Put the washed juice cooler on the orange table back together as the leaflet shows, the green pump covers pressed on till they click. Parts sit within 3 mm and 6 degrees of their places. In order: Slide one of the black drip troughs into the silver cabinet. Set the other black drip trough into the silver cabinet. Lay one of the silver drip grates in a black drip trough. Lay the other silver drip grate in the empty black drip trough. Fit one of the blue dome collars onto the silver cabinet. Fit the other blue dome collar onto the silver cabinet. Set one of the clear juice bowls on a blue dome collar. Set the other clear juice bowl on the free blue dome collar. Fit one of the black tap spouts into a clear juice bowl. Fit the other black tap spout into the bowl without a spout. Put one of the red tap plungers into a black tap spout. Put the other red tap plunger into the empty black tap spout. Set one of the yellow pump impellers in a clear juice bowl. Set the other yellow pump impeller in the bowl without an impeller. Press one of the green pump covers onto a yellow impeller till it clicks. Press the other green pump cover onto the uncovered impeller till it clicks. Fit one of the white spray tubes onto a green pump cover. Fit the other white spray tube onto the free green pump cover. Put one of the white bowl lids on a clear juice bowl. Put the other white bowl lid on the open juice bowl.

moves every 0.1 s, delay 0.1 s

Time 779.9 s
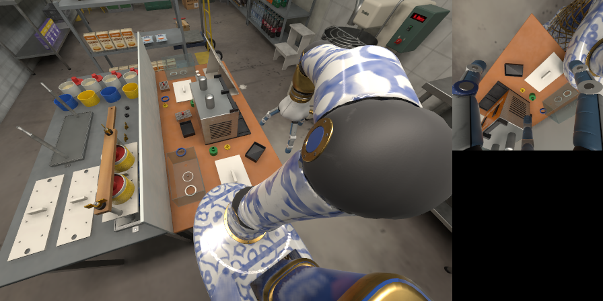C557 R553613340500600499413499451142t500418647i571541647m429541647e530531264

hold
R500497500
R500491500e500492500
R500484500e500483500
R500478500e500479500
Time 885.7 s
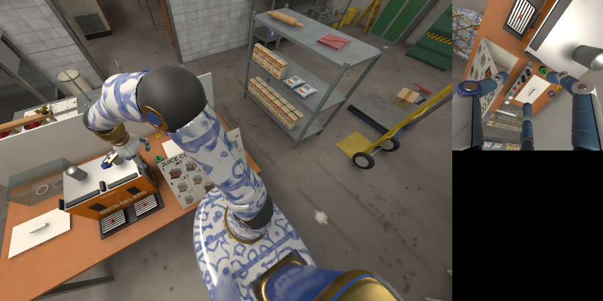C557 R415644334495599512444488582072t500456647i538522647m462521647e482541297

R526500551500499499500
R524499547500499499500
R519500537
R513500525500500500500
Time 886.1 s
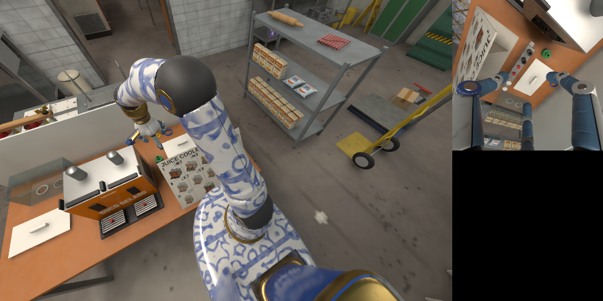C557 R427644356496599511443489581072t500456647i538522647m462521647e485543305

R507500512
hold
R500500500
hold
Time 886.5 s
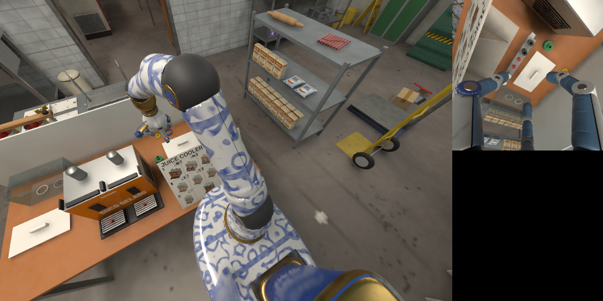C557 R430644363496599510443489581072t500456647i538522647m462521647e486544308

hold
B502505498
B505513496
B509523493
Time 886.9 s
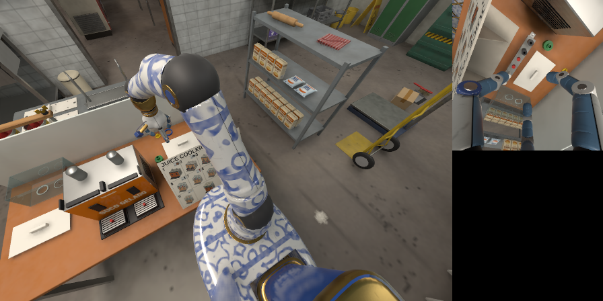C557 R430644363496599510443489581072t500456647i538522647m462521647e486544308

B512532490
B515540488
R500500500 B519547485
B521553483
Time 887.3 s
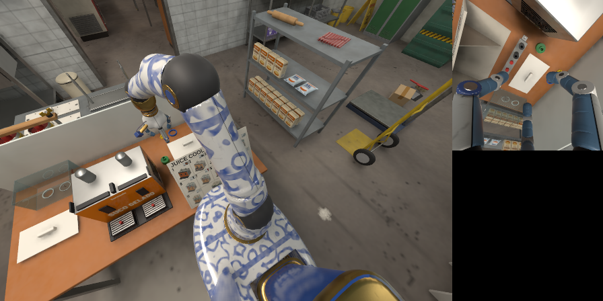C557 R430644363496599511443489581072t500456647i538522647m462521647e486544308

B523558482
B524560482
B525561481
B525561480
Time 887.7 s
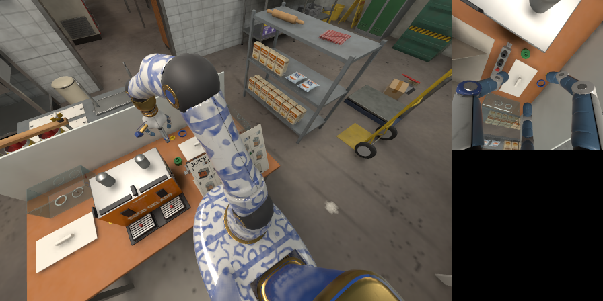C557 R430644363496599511443489581072t500456647i538522647m462521647e486544309

B524560481
B522557483
B520552484
B518545486
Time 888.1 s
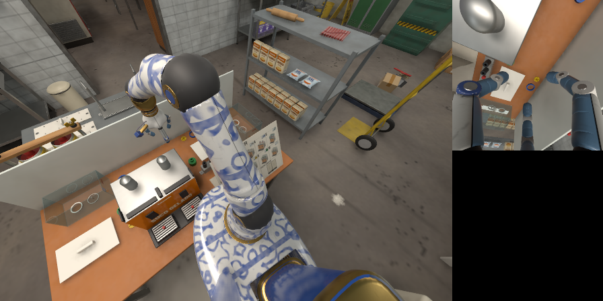C557 R430644363496599511443489581072t500456647i538522647m462521647e487544309

B516538488
B512530491
B508521493
B504511496
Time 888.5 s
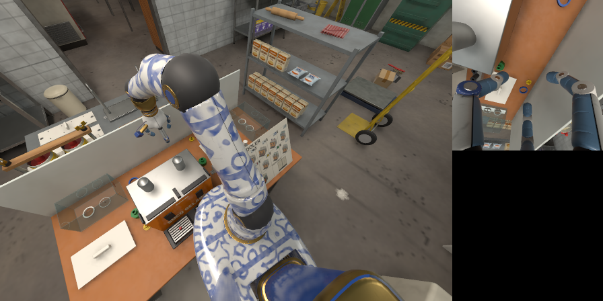C557 R430644363497599510443489581072t500456647i538522647m462521647e487544308

hold
hold
hold
hold
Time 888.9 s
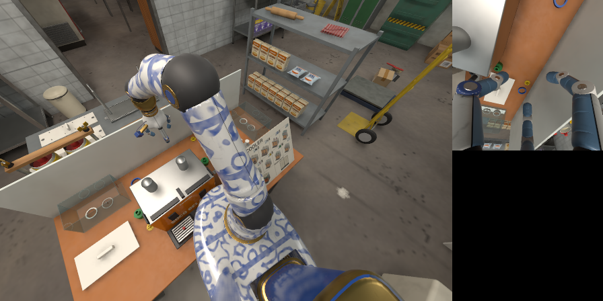C557 R430644363496599511443489581072t500456647i538522647m462521647e486544308

R506501512
R513502525500499500500
R518506536499499500500
R521510543499499499500
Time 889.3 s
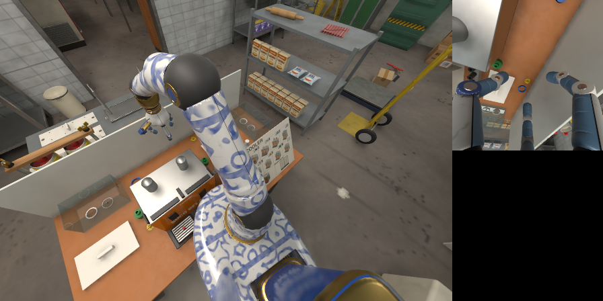C557 R433644368496599510442490581072t500456647i538522647m462521647e487545311

R522517546499498499500
R522523545
R522529543500499500500
R521533540500498500500
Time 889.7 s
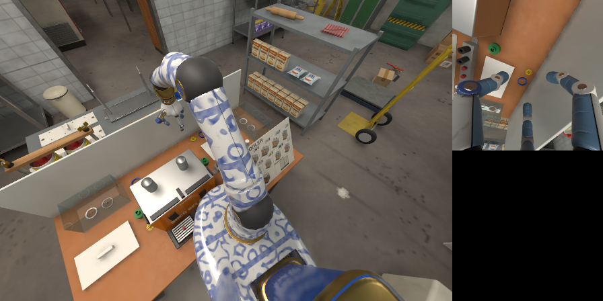C557 R442651387497600508440492580072t500456647i538522647m462521647e488553324

R519537537500498500500
R517540535500498499500
R516542532
R515544530500499500500
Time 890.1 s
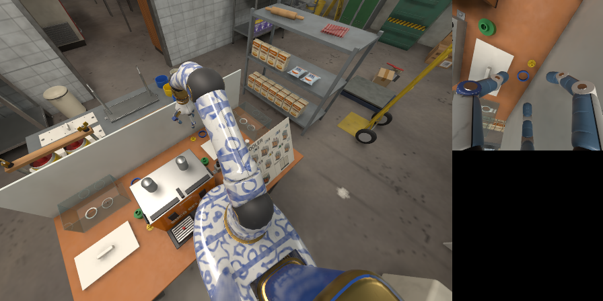C557 R451667404498600506438494578072t500456647i538522647m462521647e488567338

R514546528500499500500
R513547526500498500500
R511547524
R510544520501499500500
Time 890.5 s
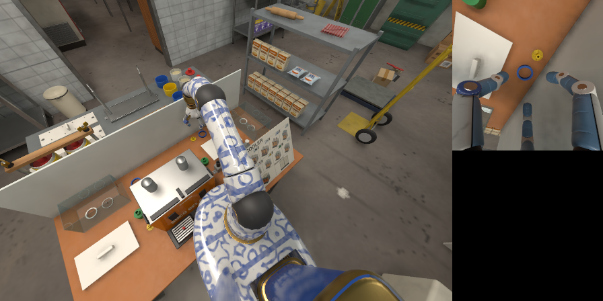C557 R458688416499600504436496577072t500456647i538522647m462521647e489587349

R507534514
R504523509501499500500
R502511505
R500504502
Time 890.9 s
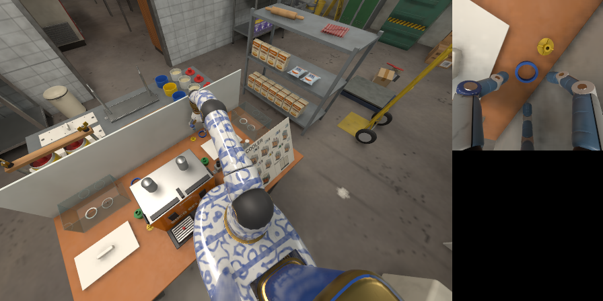C557 R461703423499600504435496576072t500456647i538522647m462521647e490604353

hold
hold
hold
hold
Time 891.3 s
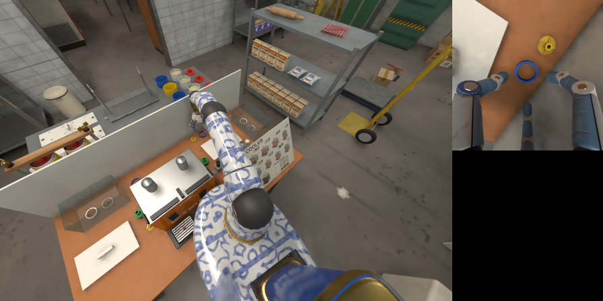C557 R461704424499600505435496576072t500456647i538522647m462521647e490605353

R499499500
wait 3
R500510499
R500521498499501500500
R500525498
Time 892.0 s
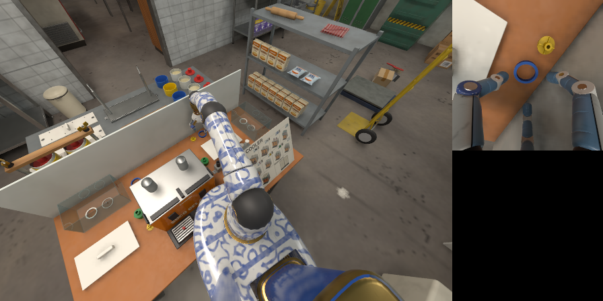C557 R461705424499600505435496576072t500456647i538522647m462521647e490606354

R501524499
R501519499
R500514500
R500507500
